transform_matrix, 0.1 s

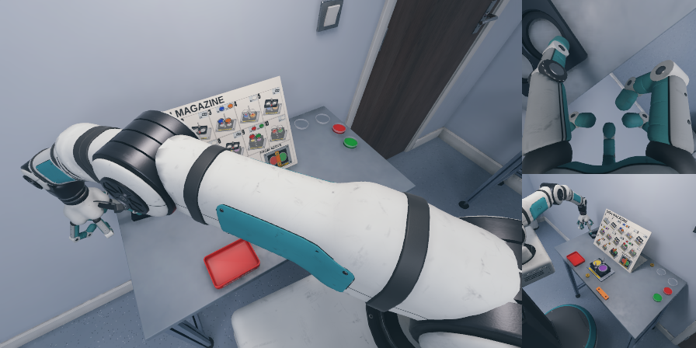R 591 483 20, 0 -1 -100, -4 100 -1, 82, tips 0 -93 146, 25 -8 108, 16 22 109, -16 22 108, -26 -9 108. Base. Camera 96 205 687, 57 -25 -78, -40 -92 0
matrix: -0.999 -0.045 0.003 0.591 -0.045 0.999 -0.005 0.483 -0.002 -0.006 -1.000 0.020; gripper: 0.082; thumb: 0.000 -0.093 0.146; index: 0.025 -0.008 0.108; middle: 0.016 0.022 0.109; ring: -0.016 0.022 0.108; little: -0.026 -0.009 0.108
base: 0.000 0.000 0.000

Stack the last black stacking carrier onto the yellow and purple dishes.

matrix: -1.000 -0.023 0.002 0.592 -0.023 1.000 -0.006 0.476 -0.002 -0.006 -1.000 0.036; gripper: 0.081; thumb: 0.000 -0.092 0.147; middle: 0.016 0.022 0.108; ring: -0.015 0.022 0.109; little: -0.026 -0.009 0.109
